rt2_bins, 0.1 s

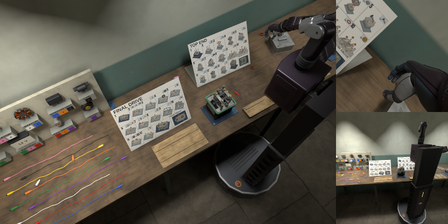R 424 -451 162, 1 0 -100, 100 -9 1, 26, tips 13 20 104, 20 59 105, 5 59 105, -8 34 56, -18 33 50. Base. Camera -128 792 1407, 40 -27 -88, -64 -77 -5

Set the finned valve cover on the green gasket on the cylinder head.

0 125 109 124 129 127 116 172 128 128 128 128 128 128 128 128 128 128 128 128 128 128 128 128 128 128
